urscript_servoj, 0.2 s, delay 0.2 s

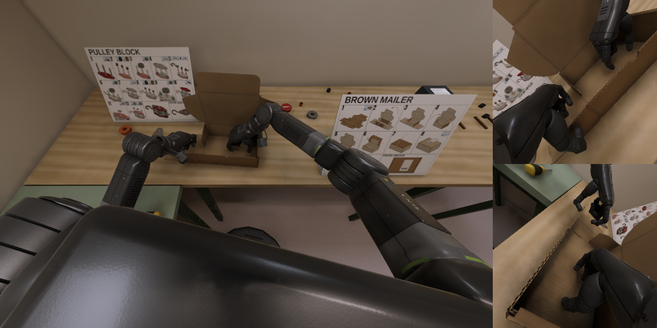R joints 60 -1 -74 58 85 -61 -53, 444 142 17, 0 1 -100, -17 99 1, 40, tips 15 7 124, 15 81 125, 6 44 74, -10 40 66, -21 40 59. L joints -12 30 12 127 32 -73 3, 363 322 49, 8 -1 -100, -99 11 -9, 29, tips 16 -17 107, 16 -77 108, 6 -43 74, -9 -40 66, -21 -39 59. Torso joints 369. Base. Head 14 59. Camera 52 15 595, 49 12 -86, 24 -97 0
servoj([1.0468, -0.0169, -1.2977, 1.0086, 1.4852, -1.0640, -0.9183]) # right
rq_move(148) # right
set_thumb([0.015, 0.007, 0.124]) # right
set_index([0.015, 0.081, 0.125]) # right
set_middle([0.006, 0.044, 0.074]) # right
set_ring([-0.010, 0.040, 0.066]) # right
set_little([-0.021, 0.040, 0.059]) # right
servoj([-0.2114, 0.5182, 0.2046, 2.2182, 0.5671, -1.2817, 0.0605]) # left
rq_move(179) # left
set_thumb([0.016, -0.017, 0.107]) # left
set_index([0.016, -0.077, 0.108]) # left
set_middle([0.006, -0.043, 0.074]) # left
set_ring([-0.009, -0.040, 0.066]) # left
set_little([-0.021, -0.039, 0.059]) # left
set_torso([0.369])
set_base([0.000, 0.000, 0.0000])
set_head([0.2376, 1.0380])

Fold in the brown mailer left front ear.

servoj([1.0251, -0.0219, -1.3052, 0.9778, 1.4816, -1.0507, -0.9444]) # right
rq_move(153) # right
set_thumb([0.015, 0.014, 0.124]) # right
set_index([0.014, 0.090, 0.125]) # right
set_little([-0.021, 0.040, 0.058]) # right
servoj([0.0864, 0.6826, -0.0036, 1.9121, 1.0657, -1.2655, -0.4800]) # left
set_thumb([0.015, -0.017, 0.107]) # left
set_index([0.016, -0.078, 0.108]) # left
set_middle([0.006, -0.044, 0.074]) # left
set_ring([-0.010, -0.041, 0.065]) # left
set_little([-0.021, -0.039, 0.060]) # left
set_torso([0.368])
set_base([0.000, 0.000, 0.0004])
set_head([0.2384, 1.0365])
